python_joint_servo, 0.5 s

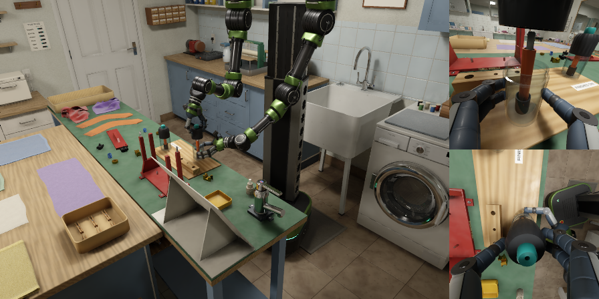R joints -3 10 106 -10 -79 -166, 569 -211 1032, -4 1 -100, -97 22 4, 51, tips 0 -34 145, 12 35 147, -12 34 147. L joints -32 20 40 103 -53 -24, 564 -211 911, 71 -67 -21, -68 -73 0, 52, tips 0 34 145, 12 -35 146, -12 -35 146. Torso joints 765. Camera 1754 690 1722, -75 -46 -48, -51 86 -4
right.servo_j([-0.055, 0.175, 1.848, -0.167, -1.386, -2.889])
right.gripper.move(0.051)
right.move_thumb(0.000, -0.034, 0.145)
right.move_index(0.012, 0.035, 0.147)
right.move_middle(-0.012, 0.034, 0.147)
left.servo_j([-0.556, 0.344, 0.690, 1.791, -0.920, -0.416])
left.gripper.move(0.052)
left.move_thumb(0.000, 0.034, 0.145)
left.move_index(0.012, -0.035, 0.146)
left.move_middle(-0.012, -0.035, 0.146)
torso.move(0.765)

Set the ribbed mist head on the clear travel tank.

right.servo_j([-0.055, 0.149, 1.758, -0.174, -1.280, -2.872])
right.gripper.move(0.036)
right.move_thumb(0.000, -0.017, 0.141)
right.move_index(0.012, 0.019, 0.144)
right.move_middle(-0.012, 0.019, 0.144)
left.gripper.move(0.037)
left.move_thumb(0.000, 0.009, 0.137)
left.move_index(0.012, -0.012, 0.140)
left.move_middle(-0.012, -0.012, 0.140)
